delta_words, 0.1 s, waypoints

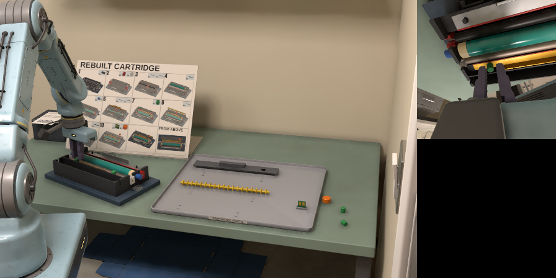R -400 674 1582, 0 100 -1, 80 0 -60, 16. Base. Camera 1529, -1 37 93, 100 2 0

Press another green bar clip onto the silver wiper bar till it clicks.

R right 16 up 29 near 6 tipaway 0 open 4 B500500500
